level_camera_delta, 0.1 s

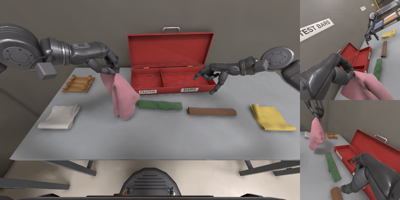R 241 342 374, -40 91 -8, -63 -21 75, 55, tips 15 -1 124, 15 95 125, 6 44 74, -10 40 66, -22 39 60. L -130 243 335, 33 90 27, -71 43 -56, 0, tips 16 -43 121, 21 -56 125, 5 -54 124, -12 -52 122, -28 -54 109. Base. Head 0 49. Camera 1397, 0 77 64, 100 0 0

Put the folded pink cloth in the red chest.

R465496509497488505501t500499500i500500500m500500500r500501499l500500500 L505499490500514499500t501489496i499509497m500501499r500500500l500500500 B500500500
